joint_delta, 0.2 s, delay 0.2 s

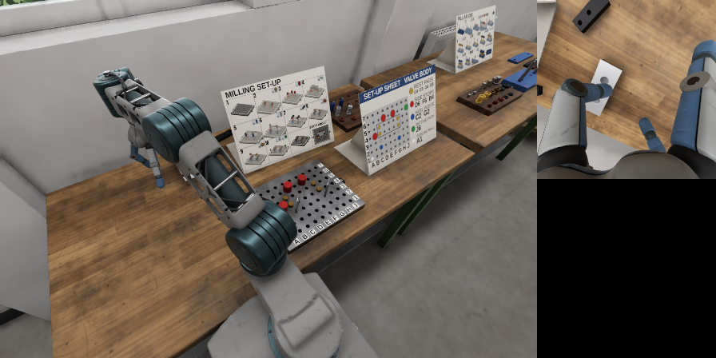R joints -2 -18 42 59 26 82 -80, 683 118 982, -3 -8 -100, 27 96 -8, 70, tips 0 -44 157, 123 0 139, 0 45 157, -123 0 139. Torso joints 575. Base. Head -31 49. Camera 7 124 1545, 57 -34 -75, -52 -86 0

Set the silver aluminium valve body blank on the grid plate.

R541544575413360526414504t500498500i501500498m500502501r500500499 B500500500 E501500
